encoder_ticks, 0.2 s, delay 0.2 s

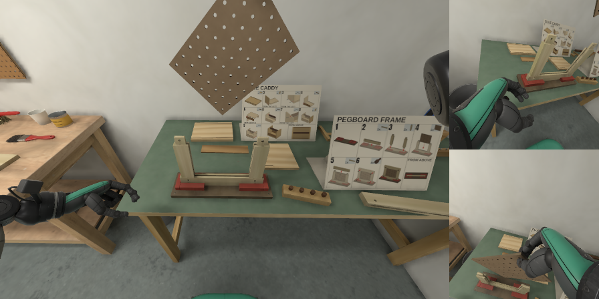R joints 106 20 -43 81 66 -105 66, 502 -41 601, 8 43 -90, 99 -12 3, 0, tips 15 34 123, 23 47 125, 6 48 123, -10 43 56, -22 42 51. L joints -17 21 34 123 79 -86 10, 336 277 139, -10 -75 -66, -99 5 9, 36, tips 15 -21 124, 24 -72 125, 6 -72 125, -10 -40 66, -21 -39 59. Torso joints 342. Base. Head 0 39. Camera 103 2 557, 75 0 -66, 0 -100 0
3256,2280,1558,2968,2795,849,2798,0,15,34,123,23,47,125,6,48,123,-10,43,56,-22,42,51,1852,2288,2432,3451,2943,1070,2164,36,15,-21,124,24,-72,125,6,-72,125,-10,-40,66,-21,-39,59,342,0,0,2048,2049,2491

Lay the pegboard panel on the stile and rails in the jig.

3255,2283,1560,2969,2797,849,2798,0,21,65,109,15,22,110,4,35,115,-10,44,55,-21,41,52,1852,2287,2431,3454,2941,1071,2166,36,15,-21,124,24,-72,125,6,-72,125,-10,-40,66,-21,-39,60,342,0,16,2042,2050,2491
